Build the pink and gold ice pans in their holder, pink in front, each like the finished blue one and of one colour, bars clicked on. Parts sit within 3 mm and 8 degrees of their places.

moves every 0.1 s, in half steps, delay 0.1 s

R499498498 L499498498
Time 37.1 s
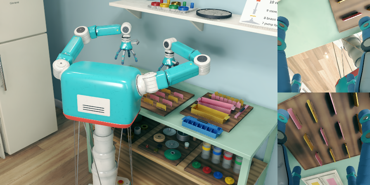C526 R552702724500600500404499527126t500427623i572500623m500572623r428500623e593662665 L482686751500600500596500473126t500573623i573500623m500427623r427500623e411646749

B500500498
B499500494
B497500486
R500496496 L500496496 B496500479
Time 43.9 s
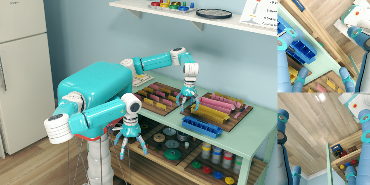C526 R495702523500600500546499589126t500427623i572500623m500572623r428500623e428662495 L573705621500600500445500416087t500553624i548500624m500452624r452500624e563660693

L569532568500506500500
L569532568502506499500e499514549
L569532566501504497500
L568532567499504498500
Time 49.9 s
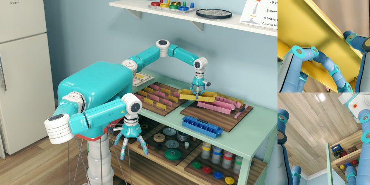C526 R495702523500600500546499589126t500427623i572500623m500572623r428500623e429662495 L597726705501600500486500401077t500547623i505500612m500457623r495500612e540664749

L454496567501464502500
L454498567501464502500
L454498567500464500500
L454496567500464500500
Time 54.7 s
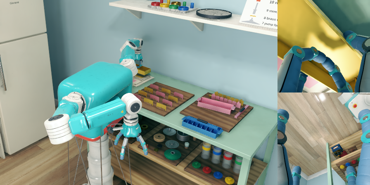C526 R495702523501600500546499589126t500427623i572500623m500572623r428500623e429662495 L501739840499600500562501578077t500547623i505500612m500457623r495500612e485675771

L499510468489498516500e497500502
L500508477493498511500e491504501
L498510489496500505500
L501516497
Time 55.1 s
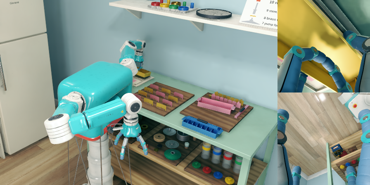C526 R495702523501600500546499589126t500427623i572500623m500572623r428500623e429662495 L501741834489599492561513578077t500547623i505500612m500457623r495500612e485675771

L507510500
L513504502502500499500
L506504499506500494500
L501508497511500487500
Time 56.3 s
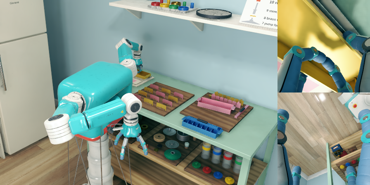C526 R495702523501600500546499589126t500427623i572500623m500572623r428500623e429662495 L502747834501600499562500578077t500546623i505500612m500456623r495500612e478670770

Lt500491499i499500499m500514498r501500499
Lt500501500i501500500m500499500r499500500
Lt500502500i502500500m500498500r498500500
Lt500503500i503500500m500497500r497500500
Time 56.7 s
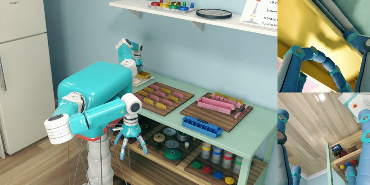C526 R495702523501600500546499589126t500427623i572500623m500572623r428500623e429662495 L501747834501600499562500578082t500549623i506500613m500454623r494500613e478670770

Lt500503500i504500501m500496500r496500501
L498498501t500511500i526500508m500489500r474500508
Lt500513500i541500510m500487500r459500510
Lt500508500i540500508m500492500r460500508
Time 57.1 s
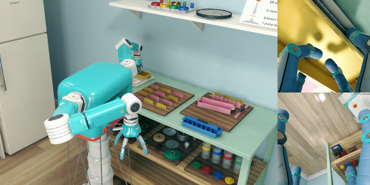C526 R495702523501600500546499589126t500427623i572500623m500572623r428500623e429662495 L501747834501600499562501578100t500558623i525500620m500445624r475500620e478670770

Lt500501500i528500503m500499499r472500503
Lt500495500i515500500r485500500
Lt500494500
Li504500500r496500500
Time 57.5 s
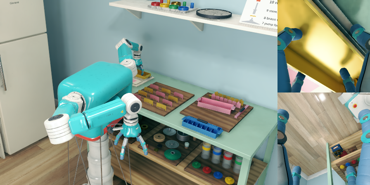C526 R495702523501600500546499589126t500427623i572500623m500572623r428500623e429662495 L501747834501600499562501578101t500558623i552500623m500444623r448500623e478670770

hold
hold
hold
L500494500
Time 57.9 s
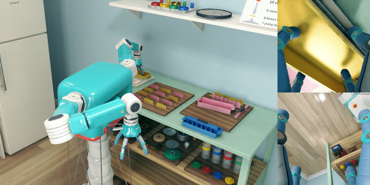C526 R495702523501600500546499589126t500427623i572500623m500572623r428500623e429662495 L501747834501600499562501578097t500555623i555500623m500444623r445500623e478670770

L500478500
L500458500
L500436500
L500420500
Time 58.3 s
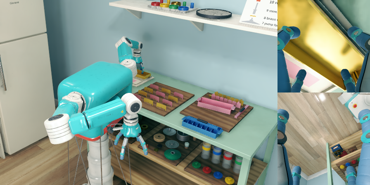C526 R495702523501600500546499589126t500427623i572500623m500572623r428500623e429662495 L501741834501600499562500578097t500555623i555500623m500444623r445500623e477668769

L499414498
L499418498
L500432500
L500450500
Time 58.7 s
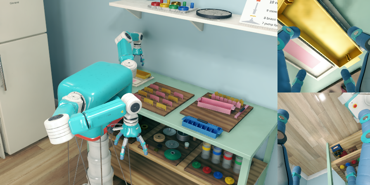C526 R495702523501600500546499589126t500427623i572500623m500572623r428500623e429662495 L501723834501600499562500578097t500555623i555500623m500444623r445500623e477658767

L500474500
hold
hold
hold
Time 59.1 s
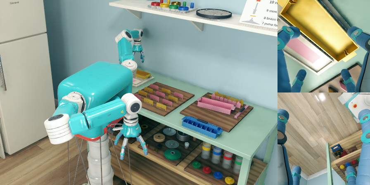C526 R495702523501600500546499589126t500427623i572500623m500572623r428500623e429662495 L501718834501600499562500578097t500555623i555500623m500444623r445500623e478656766

hold
hold
L498500501
hold
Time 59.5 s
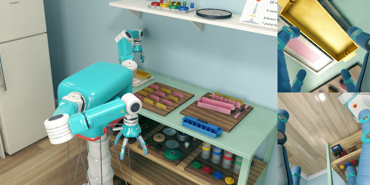C526 R495702523501600500546499589126t500427623i572500623m500572623r428500623e429662495 L501718834501600499562500578097t500555623i555500623m500444623r445500623e478656766

hold
hold
B504500501
B516500501
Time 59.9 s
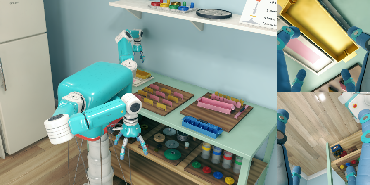C526 R495702523501600500546499589126t500427623i572500623m500572623r428500623e429662495 L501719834501600499563500578097t500555623i555500623m500444623r445500623e478656766

B527500503
B529501509
B521501510
hold
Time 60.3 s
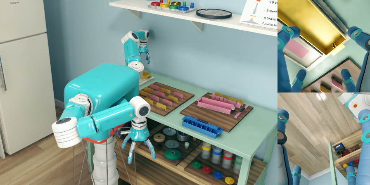C526 R506703516500600501546499589126t500427623i572500623m500572623r428500623e438662489 L513718827500600499563501578097t500555623i555500623m500444623r445500623e488656761

hold
hold
hold
hold
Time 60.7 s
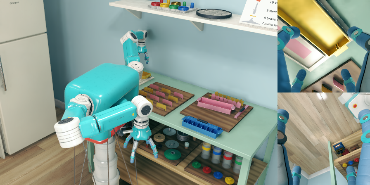C526 R506702517500600500545499589126t500427623i572500623m500572623r428500623e440662489 L510719828501600499562500578097t500555623i555500623m500444623r445500623e487656761

hold
hold
hold
hold
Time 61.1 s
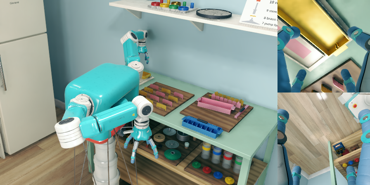C526 R506702517501600500545499589126t500427623i572500623m500572623r428500623e440662489 L510719828501600499562500578097t500555623i555500623m500444623r445500623e487656761

L511500487500508500500 B500500500
L526502473500518500500e496472489
L540502458500528500500e504456484
L548504448500534500500e511450479
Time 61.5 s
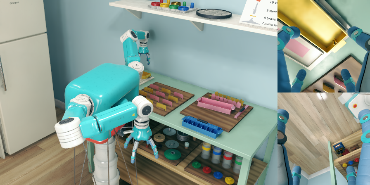C526 R506702517501600500545499589126t500427623i572500623m500572623r428500623e440662489 L514719824501600499569500572097t500555623i555500623m500444623r445500623e486653759

L551506442500536500500e513454478
L553506440500536500500e514462480
L554504442499538498500e515468482
L552504443499538498500e516472484
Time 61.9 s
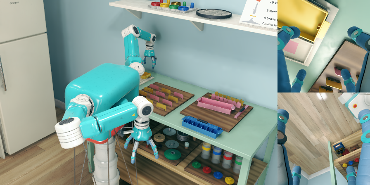C526 R506702517500600500545499589126t500427623i572500623m500572623r428500623e440662489 L527721810500600499588500547097t500555623i555500623m500444623r445500623e490641754

L551504442500536500500
L553504440500536500500
L554504442499538498500
L552506443497538499500
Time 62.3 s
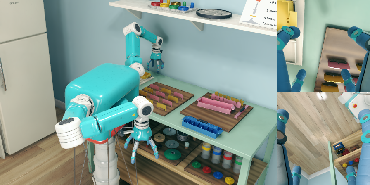C526 R506702517501600500545499589126t500427623i572500623m500572623r428500623e440662489 L538722798500600499597500524097t500555623i555500623m500444623r445500623e492638752

L552506443498536501500
L554504442500536500500
L554504442500538500500
L552504443500538500500
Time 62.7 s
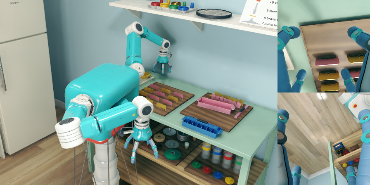C526 R506702517501600500545499589126t500427623i572500623m500572623r428500623e440662489 L550723786500600499600500496097t500555623i555500623m500444623r445500623e495637751

L552506443500536500500
L554506442499536498500
L554504442499536498500
L551504442500538500500
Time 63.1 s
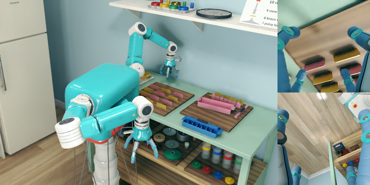C526 R506702517501600500545499589126t500427623i572500623m500572623r428500623e440662489 L563725771500600500594500465097t500555623i555500623m500444623r445500623e502638752

L551504442500538500500e531520509
L554504442500536500500
L554504442499536498500
L552506443497538499500
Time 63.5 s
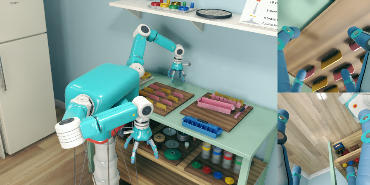C526 R506702517501600500545499589126t500427623i572500623m500572623r428500623e440662489 L575726759500600500580500440097t500555623i555500623m500444623r445500623e510643754

L552504443500538500500
L552504443500536500500
L553504440500536500500
L554504442499538498500
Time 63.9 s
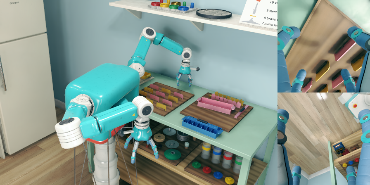C526 R506702517501600500545499589126t500427623i572500623m500572623r428500623e440662489 L587728746499600500559501419097t500555623i555500623m500444623r445500623e520649755

L552504443499538498500
L552504443500536500500
L554504442500536500500
L553506440500538500500
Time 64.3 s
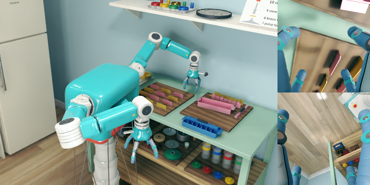C526 R506702517501600500545499589126t500427623i572500623m500572623r428500623e440662489 L599729733499600500534500406097t500555623i555500623m500444623r445500623e532658753

L551506442499538498500
L552504443499536498500
L552504443500536500500
L551504442500538500500e557536463
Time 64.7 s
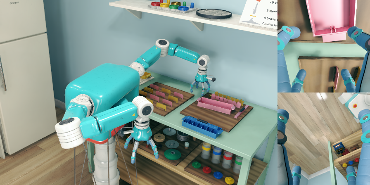C526 R506702517501600500545499589126t500427623i572500623m500572623r428500623e440662489 L611730720499600500506500400097t500555623i555500623m500444623r445500623e545668748

L551504442499538498500e556528457
L552504443499536498500e556534453
L552504443500536500500e554534447
L552504443502538499500
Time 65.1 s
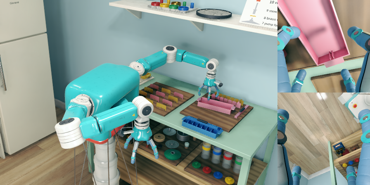C526 R506702517501600500545499589126t500427623i572500623m500572623r428500623e440662489 L623732708499600500478500402097t500555623i555500623m500444623r445500623e557675738

L551504442501538497500
L549508445499534498500
L540514458500528500500
L528516472500520500500
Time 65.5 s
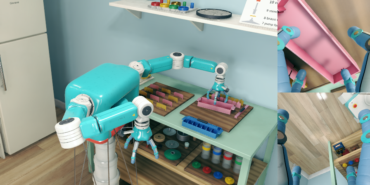C526 R506702517500600500545499589126t500427623i572500623m500572623r428500623e440662489 L633734697500600500456500410097t500555623i555500623m500444623r445500623e565679727

L512510486499510498500
hold
hold
hold
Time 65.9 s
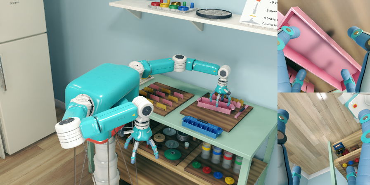C526 R506702517500600500545499589126t500427623i572500623m500572623r428500623e440662489 L635736694500600500450500414097t500555623i555500623m500444623r445500623e568681721

hold
hold
L498496501
L499496503
L501496502
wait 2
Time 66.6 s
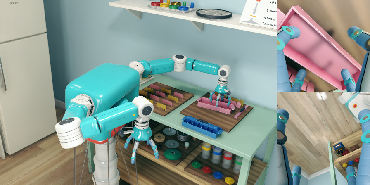C526 R506702517500600500545499589126t500427623i572500623m500572623r428500623e440662489 L636736694500600500450500413097t500555623i555500623m500444623r445500623e568681721

hold
L497482502
L498470504
L498482508500498500500
L496504512
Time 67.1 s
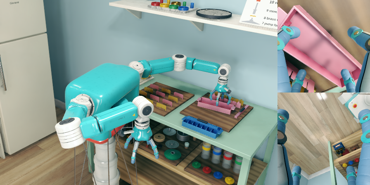C526 R506702517500600500545499589126t500427623i572500623m500572623r428500623e440662489 L636733695500600500450500413097t500555623i555500623m500444623r445500623e568680722

L496510509
hold
hold
hold
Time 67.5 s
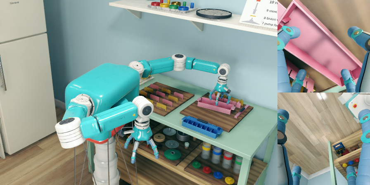C526 R506702517500600500545499589126t500427623i572500623m500572623r428500623e440662489 L635734696500600500451500413097t500555623i555500623m500444623r445500623e568680723

L492510518
L484524535
L484530535
L488532526
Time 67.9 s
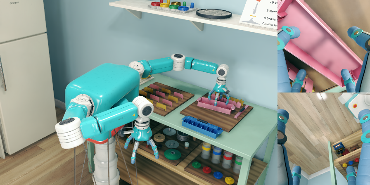C526 R506702517500600500545499589126t500427623i572500623m500572623r428500623e440662489 L633738701500600500451500413097t500555623i555500623m500444623r445500623e565681727

L492530514
L497524507
L498514501
L500508500
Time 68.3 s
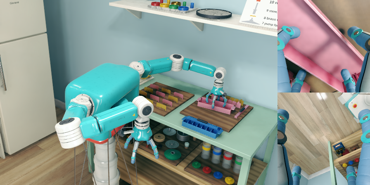C526 R506702517500600500545499589126t500427623i572500623m500572623r428500623e440662488 L632744703500600500451500413097t500555623i555500623m500444623r445500623e565683728

hold
hold
hold
Lt500491500i491500500m500510500r509500500
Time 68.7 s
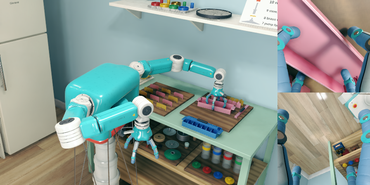C526 R506702517500600500545499589126t500427623i572500623m500572623r428500623e440662489 L632745703500600500451500413097t500555623i555500623m500444623r445500623e565684728

Lt500487500i488500500m500513500r512500500
Li488500500m500513500r512500500
Lt500497500i488500500m500513500r512500500
Lt500507500i488500500m500500501r512500500
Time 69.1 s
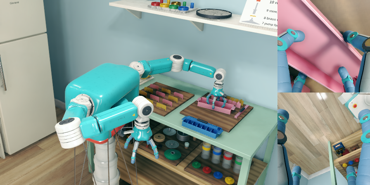C526 R506702517500600500545499589126t500427623i572500623m500572623r428500623e440662489 L632745703500600500451500413081t500546623i544500623m500452623r456500623e565684728

Lt500501500i494500499m500507500r506500499
Lt500485498i481500495m500522496r519500495
Lt500473495i469500487m500539487r531500487
L498486501t500470493i467500484m500541484r533500484
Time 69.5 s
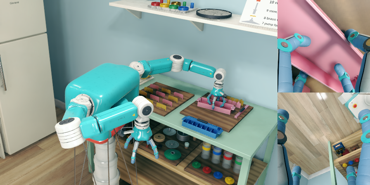C526 R506702517500600500545499589126t500427623i572500623m500572623r428500623e440662489 L632745703500600500451500413079t500549623i529500621m500456623r471500621e565684728

L498468501t500468492i476500488m500544482r524500488
L500444500t500464490i488500495m500546480r512500495
L499424498i497500501r503500501
L499412498
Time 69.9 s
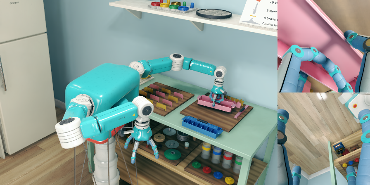C526 R506702517500600500545499589126t500427623i572500623m500572623r428500623e440662489 L632739703500600500451500413077t500548623i505500610m500457623r495500610e564681729

L498410501i496500499r504500499
L498422501
L498440501
L500460500
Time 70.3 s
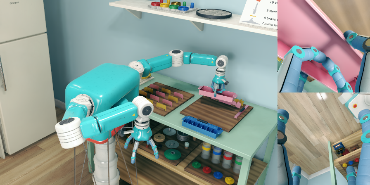C526 R506702517500600500545499589126t500427623i572500623m500572623r428500623e440662489 L632720703500600500451500413077t500547623i505500613m500457623r495500613e564673728

hold
hold
hold
hold
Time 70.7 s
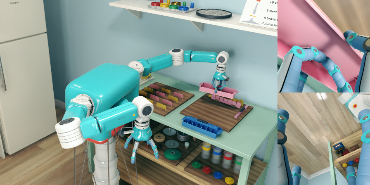C526 R506702517500600500545499589126t500427623i572500623m500572623r428500623e440662489 L632717703500600500451500413077t500547623i505500613m500457623r495500613e565673727

B499500501
L498496501 B492500510
B480500527
R494494506 L491492508 B468499545
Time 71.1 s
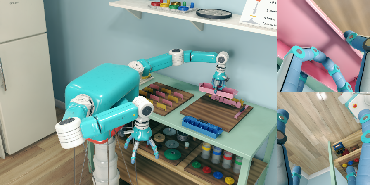C526 R507703518500600501544499590126t500427623i572500623m500572623r428500623e440662490 L629717707499600500452500412077t500547623i505500613m500457623r495500613e558673732

L489492509499498498500 B460500557
B456501563
R502500499 B458502566
L501498502 B466503563
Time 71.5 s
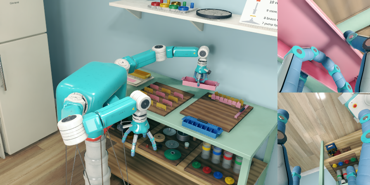C526 R504702531500600500533499594126t500427623i572500623m500572623r428500623e442662494 L604717732500600500463500407077t500547623i505500613m500457623r495500613e534673747

B477504552
L503498498 B490505538
R503500498 L505500497
hold
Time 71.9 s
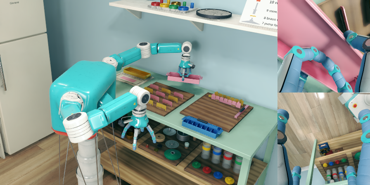C526 R505702541501600500523499597126t500427623i572500623m500572623r428500623e448662497 L582716752500600500473500404077t500547623i505500613m500457623r495500613e511673759

R495498496 L499494494
hold
hold
hold
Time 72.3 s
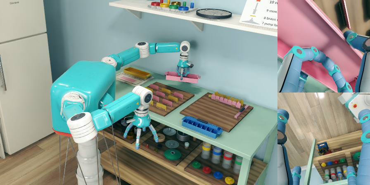C526 R506702542500600500521499598126t500427623i572500623m500572623r428500623e449662498 L581717754500600500475500403077t500547623i505500613m500457623r495500613e509673760

hold
hold
hold
L478498513500502500500 B500500500
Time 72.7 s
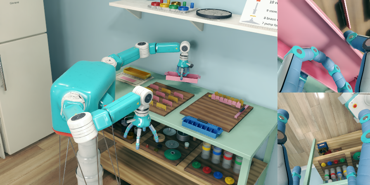C526 R506702542500600501521499598126t500427623i572500623m500572623r428500623e449662498 L581717754500600500475500403077t500547623i505500613m500457623r495500613e509673760

L451502527500506500500
L423502543500508500500
L411504550500512500500
L406506554500512500500
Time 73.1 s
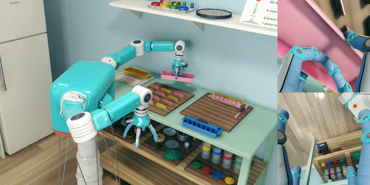C526 R506702542500600501521499598126t500427623i572500623m500572623r428500623e449662498 L568718761500600500470500405077t500547623i505500613m500457623r495500613e494669771

L403506556498512501500
L403504556498512501500
R497498499 L404504555500512500500
L403506556500512500500
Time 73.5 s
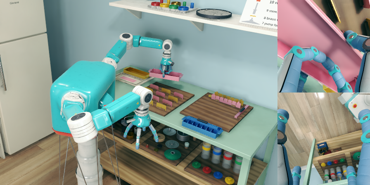C526 R506702542500600501521499598126t500427623i572500623m500572623r428500623e449662498 L550720771500600500462500407077t500547623i505500613m500457623r495500613e478661777

L404506557500512500500
L404506557500512500500e424454489
L404506557498512501500e427462487
L403506556498512501500e432466484
